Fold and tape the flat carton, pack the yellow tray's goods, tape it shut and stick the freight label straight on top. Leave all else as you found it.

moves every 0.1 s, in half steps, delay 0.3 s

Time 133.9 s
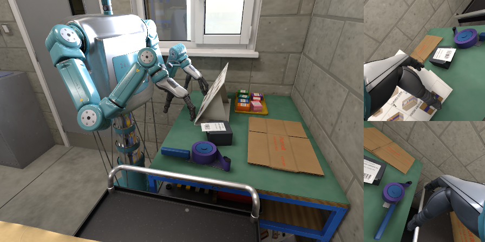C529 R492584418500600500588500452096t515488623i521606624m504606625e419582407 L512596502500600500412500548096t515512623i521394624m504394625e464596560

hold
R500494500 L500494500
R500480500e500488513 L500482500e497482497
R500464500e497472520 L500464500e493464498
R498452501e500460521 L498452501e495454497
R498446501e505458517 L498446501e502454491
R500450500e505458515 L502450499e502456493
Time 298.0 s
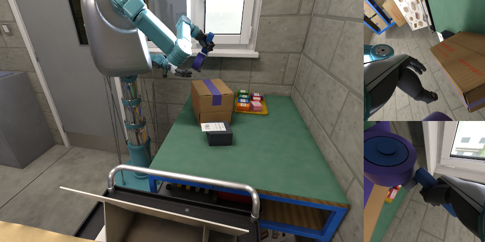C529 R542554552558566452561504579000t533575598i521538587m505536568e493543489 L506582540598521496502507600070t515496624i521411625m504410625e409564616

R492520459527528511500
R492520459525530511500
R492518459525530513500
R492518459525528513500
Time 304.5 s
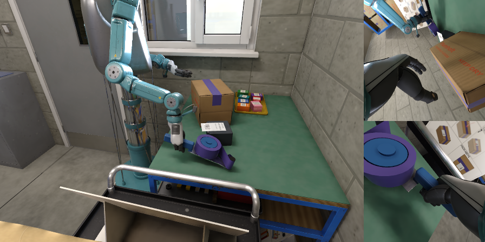C529 R492637434505593537492537408000t533575598i521538587m505536568e427559468 L507582540598521496502507600070t515496624i521411625m504410625e409565616

hold
Rt491482518i500501507m500501510
Rt489470523i500503508m501502512
Rt490469521i500505508m501503512
Rt486466517i500507509m501505512
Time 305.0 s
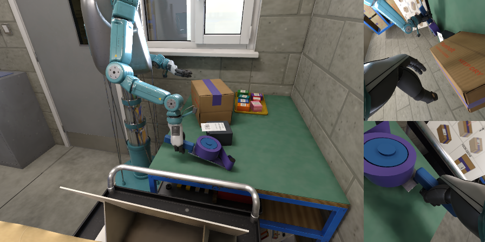C529 R492638434505593537492537407000t533575598i521538587m505536568e428560468 L506582540598521496502507600070t515496624i521411625m504410625e409565616

Rt483464515i500510511m500506513
Rt479464513i499511511m499507512
Rt474463506i500512510m499503508
R500502500500500502500t488474500i500504505m500498504
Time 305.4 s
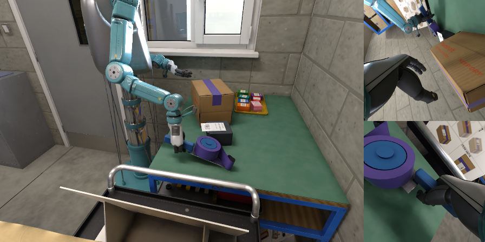C529 R492638434506593536492537407000t535557616i522537596m506539584e428560469 L506582540598521496502507600070t515496624i521411625m504410625e409565616

Rt499487499i500495501m500492500
R502500502t505500499i499491500m500491499 L500500500
Rt505507500i499491500m500491499
Rt503506500i499491499m500494500
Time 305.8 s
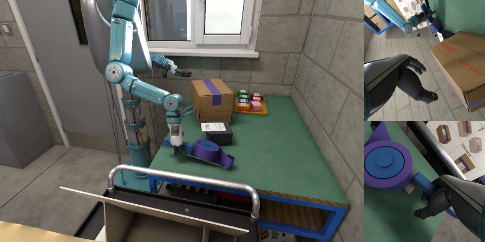C529 R492638434506593536492537407018t511513626i521550608m505542595e428560469 L506582540598521496502507600070t515496624i521411625m504410625e409565616

Rt502493499i499498502m500499505
Rt502489498i505514509m500511513
Ri503515510m500511513
Rt501495499i502516508m500513512
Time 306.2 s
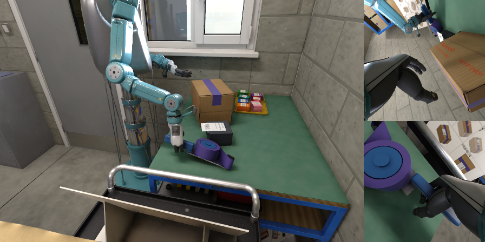C529 R492638434506593537492537407002t517518626i520539608m505532596e428560469 L506582540598521496502507600070t515496624i521411625m504410625e409565616

Ri508516506m499514511
Ri509516505m500515510
Ri510517503m500516509
Ri512516501m500517507
